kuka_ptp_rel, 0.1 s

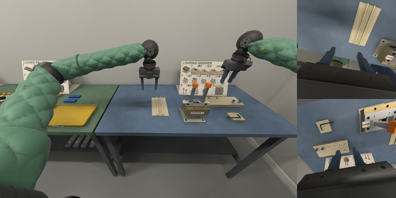R joints 98 54 -81 101 -86 100 34, 791 -312 247, 9 2 -100, -25 97 -1, 36. L joints 95 44 -80 117 100 -101 87, 664 135 212, 0 0 -100, 23 -97 0, 68. Torso joints 582. Base. Camera 149 19 508, 79 19 -58, 23 -97 0

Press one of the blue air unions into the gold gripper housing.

R: PTP_REL {A1 -0.98, A2 0.71, A3 0.17, A4 -0.22, A5 -1.04, A6 -1.30, A7 -9.34}
L: PTP_REL {A1 -0.28, A2 0.06, A3 -0.17, A4 0.15, A5 -0.33, A6 0.24, A7 0.01}
SET_torso({t1 4.5})
